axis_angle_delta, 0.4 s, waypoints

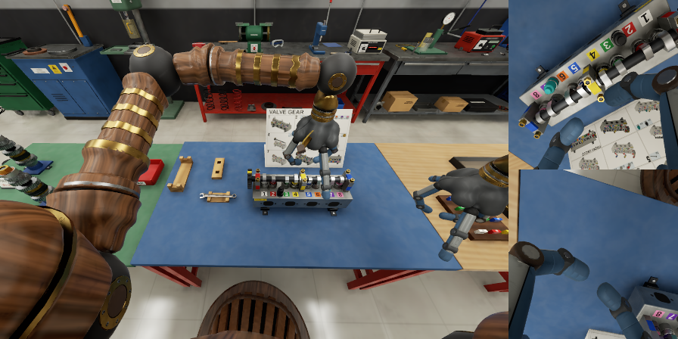R 457 -498 198, 0 0 -100, 34 94 0, 20, tips 0 -20 163, 146 0 157, 0 20 163, -146 0 157. L 546 -96 265, 1 -1 -100, -33 94 -1, 40, tips 0 30 163, 144 0 159, 1 -30 163, -145 0 158. Base. Head 10 48. Camera 113 11 689, 65 12 -75, 18 -98 0

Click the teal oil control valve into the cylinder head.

right position: 0.0 0.0 -0.1; rotation: -0.21 -0.71 0.67 0.4; gripper: 2.1; index: 0.0 0.0 0.0; middle: 0.0 0.0 0.0; ring: -0.1 0.0 0.0
left position: -0.1 1.8 0.6; rotation: 0.77 0.64 0.02 0.5; index: 0.2 0.0 -0.2; middle: 0.0 0.0 0.0; ring: 0.0 0.0 0.0
base: 0.0 0.0 0.0
